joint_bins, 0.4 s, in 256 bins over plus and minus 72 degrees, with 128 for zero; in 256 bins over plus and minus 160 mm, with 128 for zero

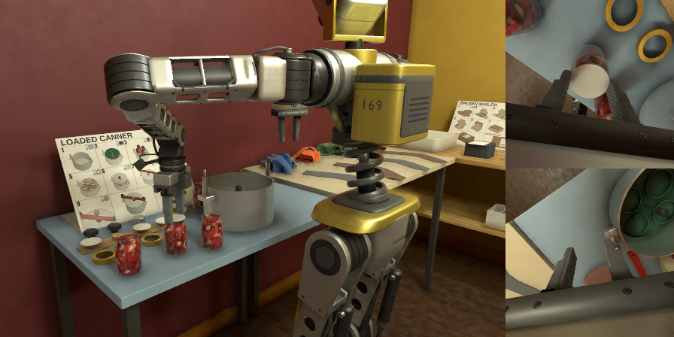R joints 100 42 -99 124 -85 85 -83, 345 -128 258, 0 -1 -100, 27 96 0, 41. L joints 92 70 -121 117 76 -64 79, 345 314 107, -1 1 -100, 49 -87 -1, 52. Torso joints 481. Base. Camera -482 821 469, 70 -67 -24, -69 -73 0

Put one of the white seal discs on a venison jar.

128 128 128 128 128 128 128 94 128 128 128 128 128 128 128 143 128 128 128 128
